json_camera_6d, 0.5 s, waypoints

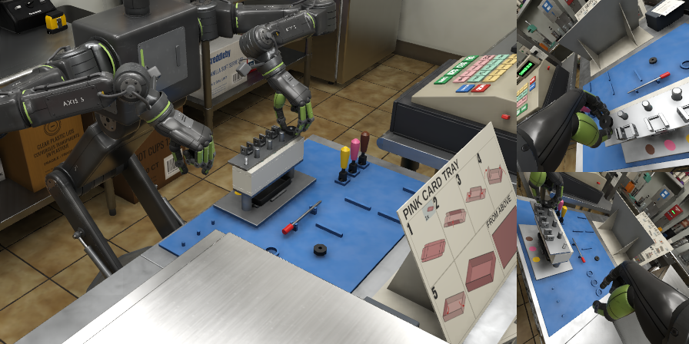R -130 -7 1270, 0 84 55, 100 3 -4, 15, tips 15 26 124, 15 68 125, 6 44 74, -10 40 66, -22 39 60. L 80 -109 1527, -1 84 54, -89 -26 38, 21, tips 15 -29 124, 25 -65 126, 6 -65 125, -10 -40 61, -21 -40 56. Base. Camera 908, 0 -84 -55
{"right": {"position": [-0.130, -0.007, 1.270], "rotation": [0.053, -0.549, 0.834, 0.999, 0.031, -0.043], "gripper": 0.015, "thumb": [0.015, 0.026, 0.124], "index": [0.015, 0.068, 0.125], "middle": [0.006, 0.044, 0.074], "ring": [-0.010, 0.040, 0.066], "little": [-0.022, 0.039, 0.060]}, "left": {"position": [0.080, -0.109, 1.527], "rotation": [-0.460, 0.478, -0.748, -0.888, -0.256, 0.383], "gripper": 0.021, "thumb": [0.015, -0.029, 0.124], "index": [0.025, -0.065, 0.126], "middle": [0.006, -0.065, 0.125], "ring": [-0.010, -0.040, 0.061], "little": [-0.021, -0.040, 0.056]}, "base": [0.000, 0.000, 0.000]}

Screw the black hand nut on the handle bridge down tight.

{"right": {"position": [-0.130, -0.007, 1.270], "rotation": [0.053, -0.548, 0.835, 0.999, 0.031, -0.043], "gripper": 0.015, "thumb": [0.015, 0.026, 0.124], "index": [0.015, 0.068, 0.125], "middle": [0.007, 0.044, 0.074], "ring": [-0.010, 0.041, 0.065], "little": [-0.021, 0.040, 0.059]}, "left": {"position": [0.080, -0.109, 1.527], "rotation": [-0.717, 0.376, -0.587, -0.697, -0.397, 0.597], "gripper": 0.006, "thumb": [0.017, -0.051, 0.116], "index": [0.022, -0.051, 0.122], "middle": [0.006, -0.054, 0.121], "ring": [-0.010, -0.040, 0.058], "little": [-0.021, -0.041, 0.052]}, "base": [0.000, 0.000, 0.000]}
